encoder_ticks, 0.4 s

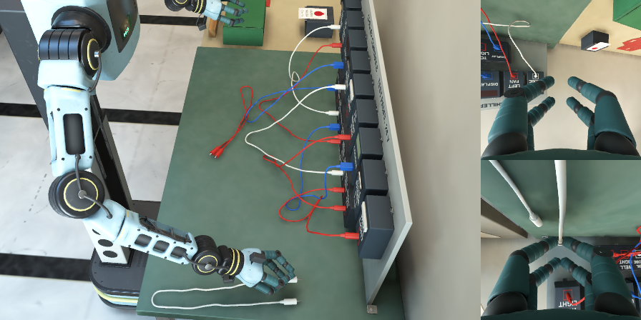R joints 3 56 -36 72 31 5 -62, 528 -439 65, 84 10 -53, -12 99 0, 4, tips 19 -11 130, 19 9 129, -19 7 129, -19 -7 129. L joints 7 99 -76 136 -45 -71 46, 357 421 228, 87 31 -38, -34 94 1, 18, tips 18 18 131, 19 -17 131, -19 -17 131, -19 17 131. Torso joints 901. Base. Camera 465 -967 1112, -5 64 -76, 100 8 0
2086,2681,1640,2865,2400,2104,1342,4,19,-11,130,19,9,129,-19,7,129,-19,-7,129,2129,3177,1184,3593,1537,1240,2571,18,18,18,131,19,-17,131,-19,-17,131,-19,17,131,901,0,0,2048

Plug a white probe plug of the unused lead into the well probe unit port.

1900,2799,1891,3151,2407,1922,1395,0,19,-8,130,19,5,128,-19,3,128,-19,-5,128,2130,3176,1185,3592,1538,1242,2570,19,18,18,131,19,-18,131,-19,-17,132,-19,17,131,901,0,0,2048
